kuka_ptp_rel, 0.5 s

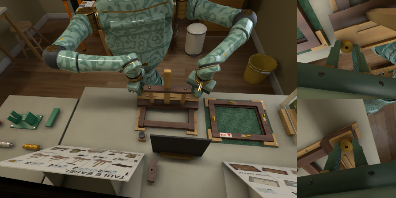R joints 104 24 -100 110 125 -91 48, 404 -42 939, -11 9 -99, -89 45 14, 25. L joints 103 46 -99 101 132 -106 43, 474 225 940, -14 -2 -99, -69 -71 11, 25. Torso joints 291. Base. Camera 923 -26 1584, -58 2 -81, 14 99 -8

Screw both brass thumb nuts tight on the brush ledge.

R: PTP_REL {A1 9.23, A2 -2.67, A3 -10.70, A4 -0.10, A5 2.50, A6 11.66, A7 51.52}
R: GRIP(20.9)
L: PTP_REL {A1 -8.21, A2 0.31, A3 11.11, A4 0.39, A5 -0.52, A6 -8.60, A7 -52.65}
L: GRIP(20.9)
